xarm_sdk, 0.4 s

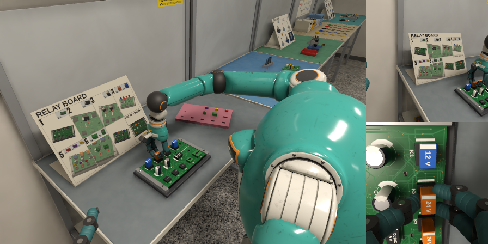R 474 -4 66, 8 -1 -100, 98 -16 8, 10, tips 0 -13 145, 12 15 146, -12 14 146. L 348 478 326, 76 -64 -7, -64 -77 6, 126, tips 0 75 145, 12 -74 147, -12 -74 147. Base. Camera 61 555 664, 40 -74 -55, -88 -47 -1
right.set_servo_cartesian([473.6, -4.1, 65.8, 175.6, -0.1, 80.6])
right.set_gripper_position(65)
right.move_thumb(0.0, -12.8, 144.8)
right.move_index(11.5, 14.5, 146.5)
right.move_middle(-11.5, 13.6, 146.3)
left.set_servo_cartesian([348.1, 478.5, 326.2, 142.0, -84.9, -2.0])
left.set_gripper_position(850)
left.move_thumb(0.0, 75.1, 145.4)
left.move_index(11.5, -74.1, 146.5)
left.move_middle(-11.5, -74.1, 146.5)
base.move(0.0, 0.0, 0.0)

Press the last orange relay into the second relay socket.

right.set_servo_cartesian([474.1, -4.6, 52.3, 175.8, 0.1, 80.6])
right.set_gripper_position(0)
right.move_thumb(0.0, 7.8, 135.1)
right.move_index(11.5, -2.9, 139.2)
right.move_middle(-11.5, -3.2, 139.6)
left.set_servo_cartesian([348.9, 478.6, 325.9, 141.9, -84.8, -1.9])
base.move(-0.2, -0.1, 0.0)
